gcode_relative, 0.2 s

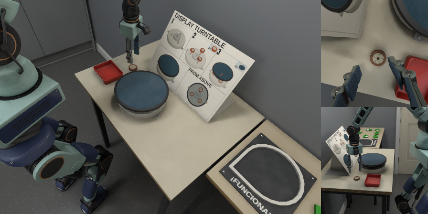R 503 -81 82, 4 0 -100, -98 -18 -4, 61. Base. Camera -123 -563 696, 55 27 -79, 52 -85 8

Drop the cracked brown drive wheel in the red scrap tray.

G91 G1 X0.7 Y0.8 Z-10.4 A-0.5 B1.6 C-0.1 S60.6
